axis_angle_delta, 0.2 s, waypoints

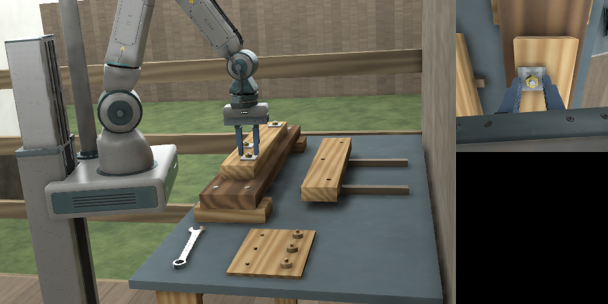R 391 -37 137, 0 0 -100, -99 16 0, 30. Base. Camera 403 -1550 553, -4 96 -27, 100 2 -8

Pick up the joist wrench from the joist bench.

position: -0.3 -0.6 1.7; rotation: 0.10 -0.23 0.97 0.1
base: 0.0 0.0 0.0
